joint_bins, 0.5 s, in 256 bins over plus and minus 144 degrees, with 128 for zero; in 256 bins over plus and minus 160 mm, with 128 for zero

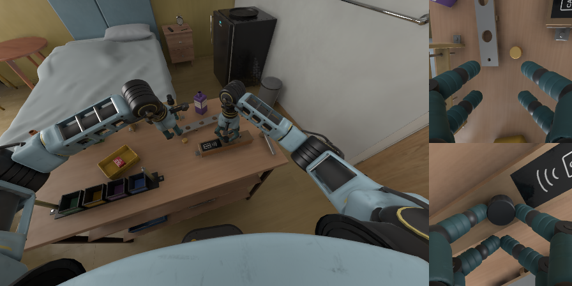R joints 50 22 -50 86 -130 105 156, 513 -122 57, 1 1 -100, 36 93 1, 24, tips 18 -19 131, 19 21 131, -19 6 127, -19 -7 127. L joints 69 40 -70 112 -123 85 -102, 517 93 150, 42 -13 -90, -90 -21 -38, 41, tips 19 28 131, 19 -28 131, -19 -28 131, -19 28 131. Torso joints 680. Base. Camera 126 -10 569, 57 -8 -82, -14 -99 0

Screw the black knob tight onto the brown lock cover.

133 129 120 128 134 124 85 81 128 122 128 128 132 128 128 142 132 128 115 132 128 128 128 128 128 128 128 94 128 128 128 128 128 128 128 128 128 128 128 128 128 128 128 128
